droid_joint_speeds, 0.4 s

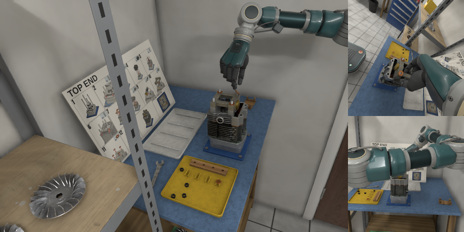R joints 113 75 -102 92 129 -81 -61, 476 -315 1038, -1 1 -100, 21 98 1, 11, tips 15 28 125, 15 65 125, 7 44 74, -10 40 66, -22 39 59. Torso joints 644. Base. Camera 308 440 1443, 41 -72 -57, -90 -43 -10

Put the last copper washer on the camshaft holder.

[-0.02, 0.01, 0.00, 0.01, -0.01, 0.02, -0.02, 0.88, 0.000, 0.000, 0.000, 0.000, 0.000, 0.000, 0.000, 0.000, 0.000, 0.000, 0.000, 0.000, 0.000, 0.000, 0.000, 0.000, 0.000, 0.000, 0.000]
